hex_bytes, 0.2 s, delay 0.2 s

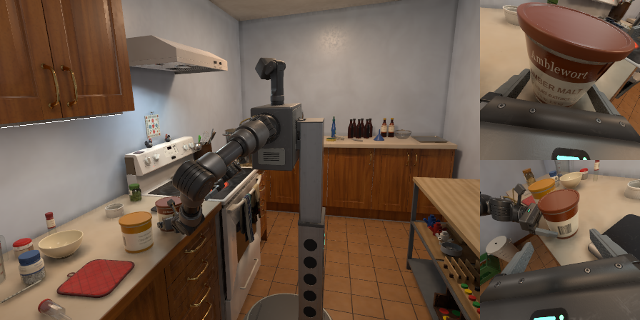R -216 463 1315, -69 38 -62, -67 -1 74, 110. L -328 544 1197, -43 36 83, 89 1 46, 110. Base. Camera 1495, -1 22 97, 100 4 0

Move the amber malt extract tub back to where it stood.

8038067FB8008008000008008038017FB7FB7FD5D18018007FD
